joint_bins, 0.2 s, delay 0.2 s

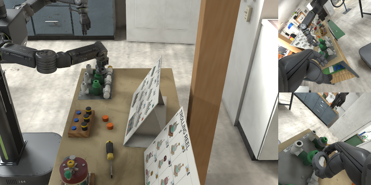R joints 87 30 -94 74 117 -59 -53, 573 -59 113, 0 0 -100, 4 100 0, 52, tips 13 9 105, 20 74 105, 5 73 105, -9 35 47, -18 35 42. L joints 116 77 -112 109 124 -65 -50, 443 281 203, 1 0 -100, -26 97 0, 31, tips 13 -17 105, 20 -61 105, 6 -61 105, -9 -34 55, -18 -32 50. Torso joints 739. Base. Camera 744 -1588 995, 3 82 -56, 100 -3 1

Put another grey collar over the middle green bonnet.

128 128 127 129 129 129 127 117 128 128 128 128 128 128 128 128 128 128 128 128 128 128 128 128 128 128 128 128 128 128 99 128 128 128 128 128 128 128 128 128 128 128 128 128 128 128 128 128 128 128
